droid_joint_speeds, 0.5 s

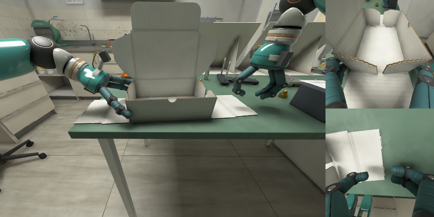R joints 61 52 -38 82 73 -98 123, 533 -274 40, 0 9 -100, 1 -100 -9, 44, tips 0 -31 129, 12 30 131, -12 30 130. L joints 50 44 -35 80 106 -64 25, 527 93 34, 6 -82 -56, -100 -8 1, 126, tips 0 88 137, 12 -86 140, -12 -82 142. Torso joints 476. Base. Head 0 32. Camera 198 0 202, 85 0 -52, 0 -100 0

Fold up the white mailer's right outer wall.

[0.07, -0.09, -0.05, -0.21, -0.06, 0.05, -0.17, 0.65, 0.000, 0.000, 0.000, 0.000, 0.000, 0.000, 0.000, 0.000, 0.000, 0.00, 0.00, 0.00, -0.01, 0.00, 0.00, 0.00, 0.00, 0.000, 0.000, 0.000, 0.000, 0.000, 0.000, 0.000, 0.000, 0.000, 0.000, 0.000, 0.000, 0.000, 0.00, 0.00]
